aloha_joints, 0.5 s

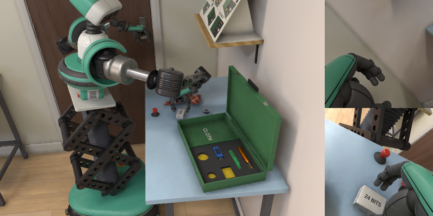R joints 97 61 -109 103 122 -80 -109, 372 -220 38, -1 1 -100, -78 62 1, 49, tips 15 16 124, 24 79 125, 6 79 125, -10 40 66, -21 39 60. L joints -40 51 58 133 81 -48 -8, 418 389 192, 37 -10 -92, -89 23 -38, 36, tips 15 -22 124, 24 -73 125, 6 -72 125, -10 -40 66, -21 -39 60. Torso joints 223. Base. Camera -142 -1345 855, 29 79 -54, 92 -39 -7
[-0.705, 0.895, 1.013, 2.314, 1.406, -0.846, -0.144, 0.37, 0.015, -0.022, 0.124, 0.024, -0.073, 0.125, 0.006, -0.072, 0.125, -0.010, -0.040, 0.066, -0.021, -0.039, 0.060, 1.694, 1.062, -1.902, 1.794, 2.137, -1.389, -1.895, 0.51, 0.015, 0.016, 0.124, 0.024, 0.079, 0.125, 0.006, 0.079, 0.125, -0.010, 0.040, 0.066, -0.021, 0.039, 0.060, 0.223, 0.000, 0.000, 0.000]

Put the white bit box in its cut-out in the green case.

[-0.705, 0.895, 1.013, 2.314, 1.406, -0.846, -0.144, 0.37, 0.015, -0.021, 0.124, 0.024, -0.072, 0.126, 0.006, -0.072, 0.125, -0.010, -0.041, 0.065, -0.021, -0.039, 0.060, 1.661, 1.046, -1.906, 1.770, 2.123, -1.365, -1.914, 0.29, 0.015, 0.027, 0.124, 0.024, 0.066, 0.125, 0.006, 0.066, 0.125, -0.009, 0.040, 0.066, -0.021, 0.039, 0.060, 0.223, 0.000, 0.000, 0.000]
